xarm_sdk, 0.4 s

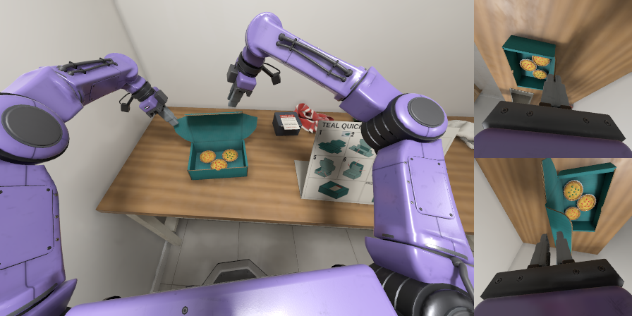R 617 -49 286, 27 33 -90, -96 3 -27, 17. L 648 180 194, -1 -44 -90, 100 -2 0, 2. Base. Camera 125 -9 583, 62 -7 -78, -11 -99 0
right.set_servo_cartesian([617.2, -48.9, 286.2, -163.2, 19.1, -85.9])
right.set_gripper_position(154)
left.set_servo_cartesian([647.5, 179.6, 193.9, 179.9, 26.3, 88.9])
left.set_gripper_position(17)
base.move(0.0, 0.0, 0.0)

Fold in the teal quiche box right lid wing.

right.set_servo_cartesian([640.3, -156.7, 245.4, -177.5, 25.2, -90.3])
right.set_gripper_position(359)
left.set_servo_cartesian([647.6, 179.7, 193.0, 180.0, 26.2, 88.9])
left.set_gripper_position(1)
